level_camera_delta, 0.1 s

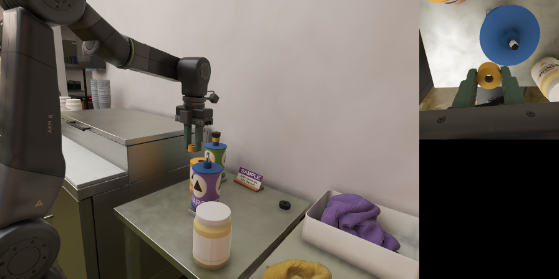R -43 206 689, 0 100 0, 79 0 -62, 30. Base. Camera 438, 1 26 97, 100 -4 0

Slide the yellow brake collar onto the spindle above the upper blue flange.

R532490502500486499492 B500500500
